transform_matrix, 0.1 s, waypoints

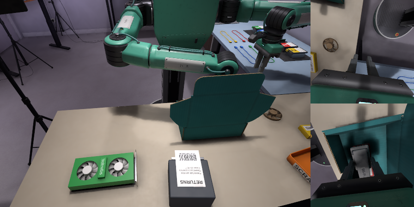R 582 49 62, 0 1 -100, 100 0 0, 48. L 417 297 148, 0 0 -100, -100 -1 0, 26. Base. Camera 1067 -213 556, -74 4 -67, 7 100 -3
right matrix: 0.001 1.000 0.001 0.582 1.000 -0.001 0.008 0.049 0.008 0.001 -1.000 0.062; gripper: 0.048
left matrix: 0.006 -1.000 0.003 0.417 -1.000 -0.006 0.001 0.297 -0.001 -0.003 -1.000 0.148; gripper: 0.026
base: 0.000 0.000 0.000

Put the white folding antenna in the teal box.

right matrix: 0.001 1.000 0.002 0.581 1.000 -0.001 0.009 0.049 0.009 0.002 -1.000 0.043; gripper: 0.064
left matrix: 0.004 -1.000 0.003 0.417 -1.000 -0.004 0.004 0.297 -0.004 -0.003 -1.000 0.149
